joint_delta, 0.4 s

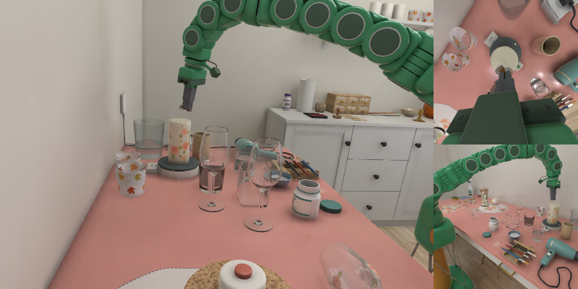R joints 33 21 2 5 -2 29 -1, 737 -495 244, 13 -10 -99, -58 -82 0, 2. Camera 786 524 413, -15 -95 -28, -99 13 7

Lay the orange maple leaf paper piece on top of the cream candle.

R497508501500501491500498
